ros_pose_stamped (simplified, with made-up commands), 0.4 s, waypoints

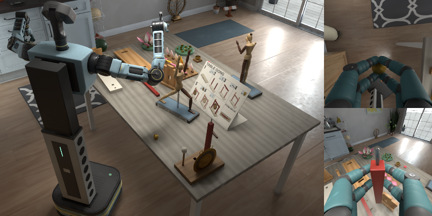R 603 -384 493, 89 18 -41, 20 -98 0, 17, tips 19 -17 130, 19 16 130, -19 16 131, -19 -17 130. L 496 630 273, 10 12 -99, 74 -68 -1, 0, tips 19 8 129, 19 -5 130, -19 -4 129, -19 8 130. Base. Camera -1145 -924 1266, 75 23 -62, 30 -95 1
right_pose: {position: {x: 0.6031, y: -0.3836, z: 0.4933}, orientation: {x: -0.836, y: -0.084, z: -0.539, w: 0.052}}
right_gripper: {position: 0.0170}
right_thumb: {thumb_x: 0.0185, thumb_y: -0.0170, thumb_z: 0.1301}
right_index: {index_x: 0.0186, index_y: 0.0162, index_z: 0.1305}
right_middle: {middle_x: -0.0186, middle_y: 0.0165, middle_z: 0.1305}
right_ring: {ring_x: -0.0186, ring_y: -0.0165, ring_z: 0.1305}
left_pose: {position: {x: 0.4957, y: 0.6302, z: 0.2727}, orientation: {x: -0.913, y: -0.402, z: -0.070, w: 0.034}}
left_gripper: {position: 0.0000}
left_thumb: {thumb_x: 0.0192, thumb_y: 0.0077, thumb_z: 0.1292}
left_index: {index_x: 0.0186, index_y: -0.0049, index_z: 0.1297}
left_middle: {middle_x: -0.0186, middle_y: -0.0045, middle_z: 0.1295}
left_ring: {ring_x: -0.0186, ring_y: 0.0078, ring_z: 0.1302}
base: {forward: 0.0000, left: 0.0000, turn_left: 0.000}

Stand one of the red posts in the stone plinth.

right_pose: {position: {x: 0.6301, y: -0.2349, z: 0.4297}, orientation: {x: -0.824, y: -0.164, z: -0.532, w: 0.105}}
right_gripper: {position: 0.0019}
right_thumb: {thumb_x: 0.0185, thumb_y: 0.0083, thumb_z: 0.1186}
right_index: {index_x: 0.0186, index_y: -0.0256, index_z: 0.0996}
right_middle: {middle_x: -0.0186, middle_y: -0.0252, middle_z: 0.0997}
right_ring: {ring_x: -0.0186, ring_y: 0.0245, ring_z: 0.1013}
left_pose: {position: {x: 0.4953, y: 0.6305, z: 0.2732}, orientation: {x: -0.913, y: -0.402, z: -0.070, w: 0.034}}
left_thumb: {thumb_x: 0.0182, thumb_y: -0.0005, thumb_z: 0.1253}
left_index: {index_x: 0.0186, index_y: 0.0100, index_z: 0.1217}
left_middle: {middle_x: -0.0186, middle_y: 0.0096, middle_z: 0.1219}
left_ring: {ring_x: -0.0186, ring_y: -0.0088, ring_z: 0.1216}
base: {forward: 0.0001, left: -0.0002, turn_left: 0.000}
